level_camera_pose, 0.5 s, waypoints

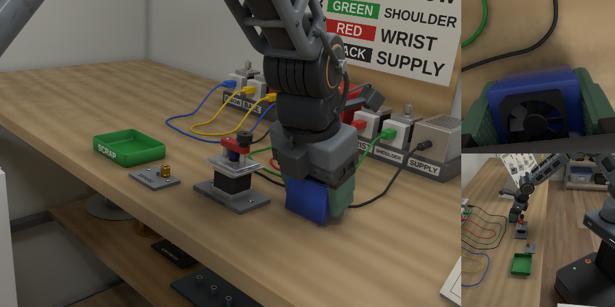R 135 279 608, 25 93 27, 70 2 -72, 63. Camera 1193, 3 36 93, 100 -7 0
R534570402525593527570502428063

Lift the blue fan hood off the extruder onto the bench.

R534571402525593528570503428077
